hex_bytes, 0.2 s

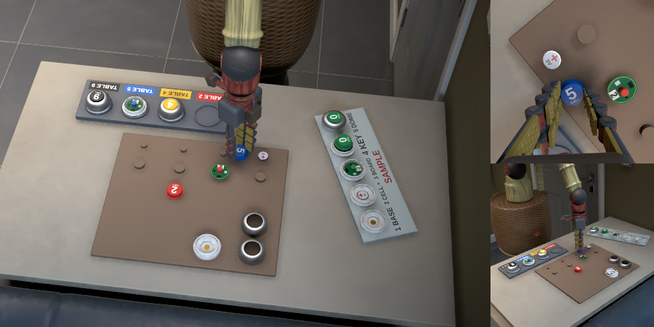R 16 1388 1073, 0 100 0, -64 0 -77, 32. Base. Camera 1426, 2 80 59, 100 -2 0

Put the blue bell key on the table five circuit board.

7FE8048088047F7800CFC800800800
